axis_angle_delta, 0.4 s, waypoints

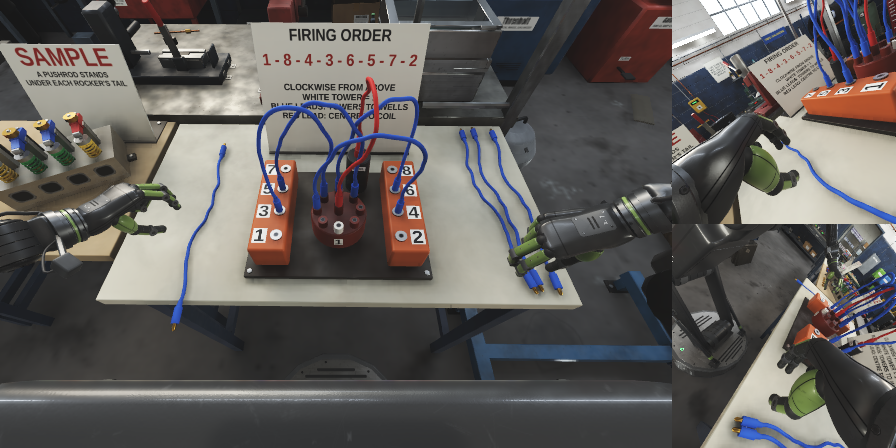R 294 -353 973, 0 0 -100, -1 100 0, 40, tips 15 19 124, 24 75 126, 6 75 125, -10 40 66, -21 39 60. L 420 355 945, 32 -34 -88, -78 43 -45, 40, tips 15 -19 124, 23 -74 125, 7 -74 125, -10 -40 66, -21 -39 60. Base. Head 0 57. Camera 91 0 1428, 54 0 -84, 0 -100 0

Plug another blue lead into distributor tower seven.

right position: 0.0 0.0 0.0; rotation: 0.97 0.23 -0.11 0.1; gripper: 4.0; thumb: 0.0 -0.1 0.0; index: 0.0 0.0 0.0; middle: 0.0 0.0 0.0; ring: 0.0 0.0 -0.1; little: 0.0 0.0 0.0
left position: -7.8 -0.3 -0.4; rotation: 0.47 0.08 -0.88 24.9; gripper: 4.0; thumb: 0.0 0.1 0.0; index: 0.0 0.0 0.0; middle: 0.0 0.0 0.0; ring: 0.0 0.0 0.0; little: 0.1 0.0 -0.1
base: 0.0 0.0 0.0
